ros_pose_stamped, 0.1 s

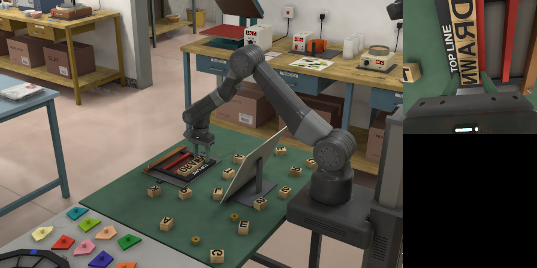R 654 -33 37, 0 0 -100, 100 -1 0, 49. Base. Camera -432 1418 1024, 54 -72 -43, -81 -59 -2
pose: {position: {x: 0.6544, y: -0.0331, z: 0.0368}, orientation: {x: 0.709, y: 0.705, z: 0.001, w: 0.000}}
gripper: {position: 0.0488}
base: {forward: 0.0000, left: 0.0000, turn_left: 0.000}

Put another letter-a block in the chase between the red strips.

pose: {position: {x: 0.6541, y: -0.0332, z: 0.0439}, orientation: {x: 0.709, y: 0.705, z: 0.001, w: 0.000}}
gripper: {position: 0.0558}
base: {forward: -0.0001, left: 0.0001, turn_left: 0.000}
